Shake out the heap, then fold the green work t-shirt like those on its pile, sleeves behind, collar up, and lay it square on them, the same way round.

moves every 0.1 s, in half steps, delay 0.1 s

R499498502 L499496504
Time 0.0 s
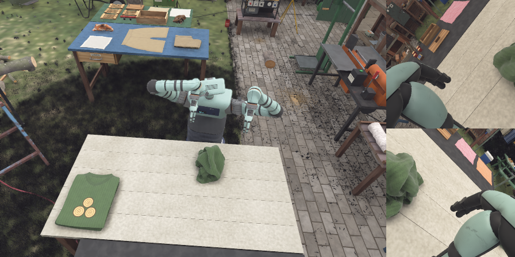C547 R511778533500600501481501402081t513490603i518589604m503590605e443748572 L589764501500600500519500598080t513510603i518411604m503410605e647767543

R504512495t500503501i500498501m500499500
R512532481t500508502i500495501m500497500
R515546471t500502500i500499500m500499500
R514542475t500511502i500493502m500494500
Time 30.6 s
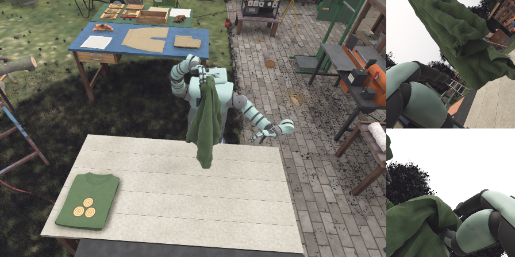C547 R516670477518541410508409460003t516537601i518553606m502552606e481725572 L606777482441577476571564528080t513510603i518411604m503410605e651814542

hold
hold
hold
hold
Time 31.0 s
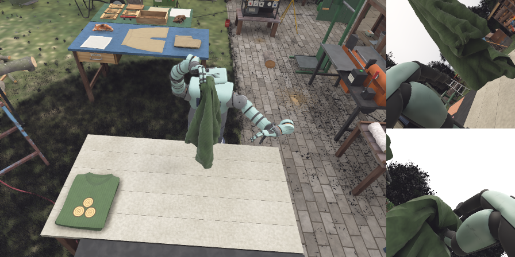C547 R516670477518541410508409460003t516537601i518553606m502552606e481725572 L606777482441577476571564528080t513510603i518411604m503410605e651814542

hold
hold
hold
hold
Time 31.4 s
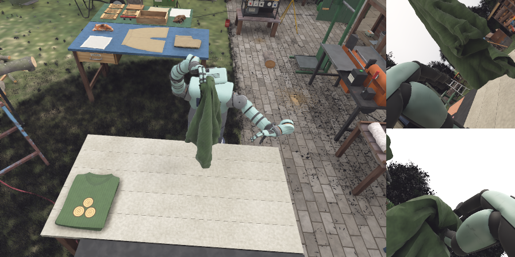C547 R516670477518541410508409460003t516537601i518553606m502552606e481725572 L606777482441577476571564528080t513510603i518411604m503410605e651814542

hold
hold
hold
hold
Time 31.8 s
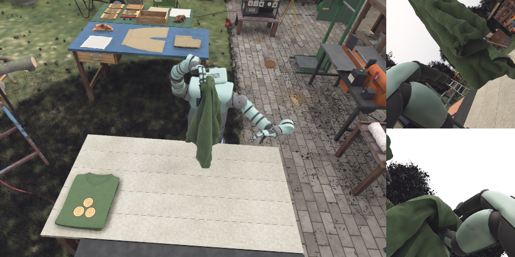C547 R516670477518541410508409460003t516537601i518553606m502552606e481725572 L606777482441577476571564528080t513510603i518411604m503410605e651814542

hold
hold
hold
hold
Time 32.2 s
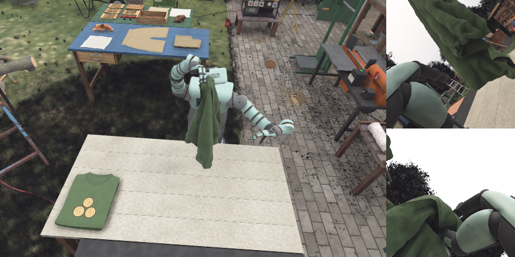C547 R516670477518541410508409460003t516537601i518553606m502552606e481725572 L606777482441577476571564528080t513510603i518411604m503410605e651814542

R502518505503500499500 L499494504501498496500
R507542505506500500500 L499492504504496491500
R505550504510500502500 L496490505506494489500
R505550504510500502500 L496488505505494491500
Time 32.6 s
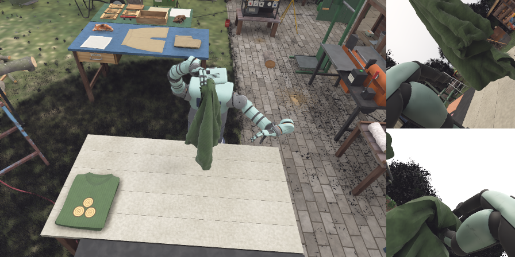C547 R517674477517543411508410458003t516537601i518553606m502552606e476725573 L606777482444579476573561530080t513510603i518411604m503410605e652812542

R509550505510500502500 L499488504504496491500
R509550505510500502500 L499490504504496491500
R507550505510500502500 L499490504504494491500e498484493
R507548505510500502500 L497490503504494489500
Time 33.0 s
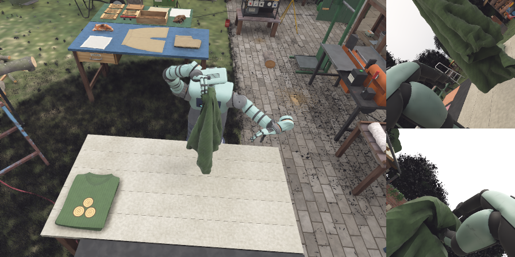C547 R519685477517549414509413452003t516537601i518553606m502552606e470725574 L606775482449583477576556535080t513510603i518411604m503410605e653808543

R507548503510500502500 L497490503506496489500
R505548504510500502500 L499490504505496491500
R491546507510500502500e473518488 L497492503503496493500
R475544510511502500500e464522487 L494494504503496493500
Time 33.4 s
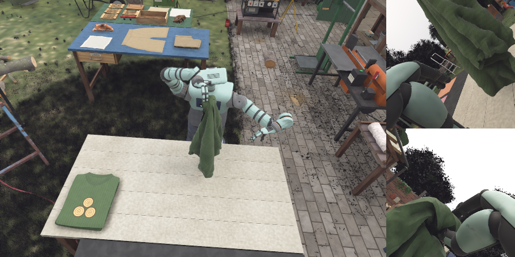C547 R521698477515556419510417445003t516537602i518553606m502552606e466726575 L606774482458588479578547540080t513510603i518411604m503410605e654803542

R467544509513504500500 L492496503503496493500
R467544509513502500500 L493496502502494494500
R469542510512502502500 L495496502504494495500
R469544510512504502500 L494496504504496495500
